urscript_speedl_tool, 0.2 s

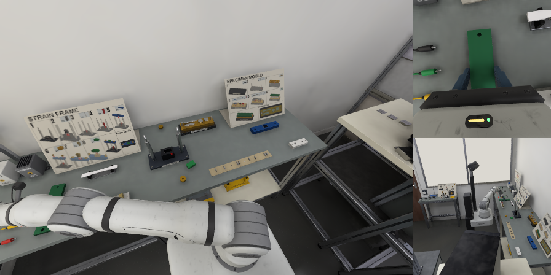R -683 717 245, -12 88 45, 96 -1 28, 56. Base. Camera 734, 0 75 67, 100 0 0

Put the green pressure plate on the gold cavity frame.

speedl(in_tool([0.017, -0.001, -0.031, 0.00, 0.00, 0.00]), a=5)
rq_move(149)
set_base([0.000, 0.000, 0.00])
